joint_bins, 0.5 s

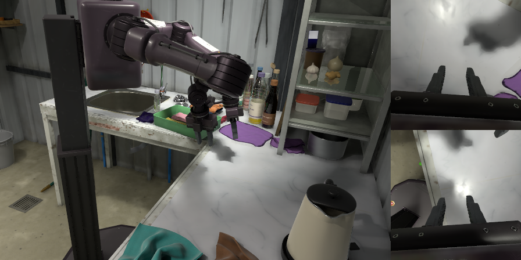R joints 75 49 -103 126 -66 -35 120, 366 -136 140, 24 7 -97, 65 -76 10, 38. L joints 84 -1 -107 69 -58 -5 -46, 518 -104 139, 15 -19 -97, 46 88 -10, 38. Torso joints 825. Camera -81 -1097 676, 35 84 -42, 93 -37 5

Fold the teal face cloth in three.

128 128 128 128 128 128 128 88 128 128 128 128 128 128 128 88 128
